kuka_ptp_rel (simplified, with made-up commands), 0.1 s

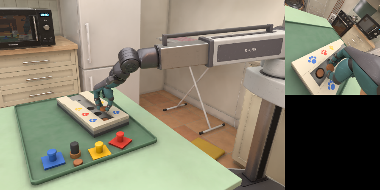R joints 8 85 154 -28 -60 52, 757 -162 80, 0 1 -100, 63 -78 -1, 21, tips 15 31 121, 24 67 123, 7 67 123, -8 29 64, -17 31 56. Torso joints 635. Camera 886 647 470, -31 -87 -38, -94 33 2

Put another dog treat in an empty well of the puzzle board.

PTP_REL {A1 0.21, A2 0.03, A3 11.1, A4 -1.13, A5 -2.08, A6 3.49}
GRIP(6.1)
